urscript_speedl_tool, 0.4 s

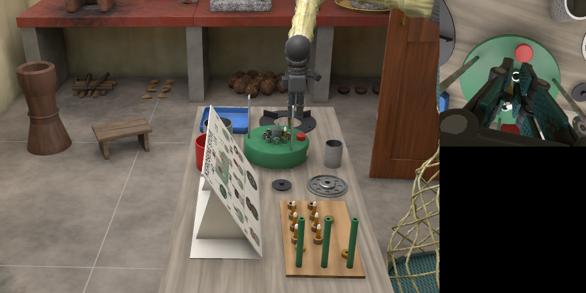R 248 781 1725, 1 100 0, -7 0 -100, 11. Camera 943, -1 47 88, 100 2 0

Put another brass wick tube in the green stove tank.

speedl(in_tool([-0.031, -0.032, 0.049, 0.00, 0.00, 0.01]), a=5)
rq_move(255)
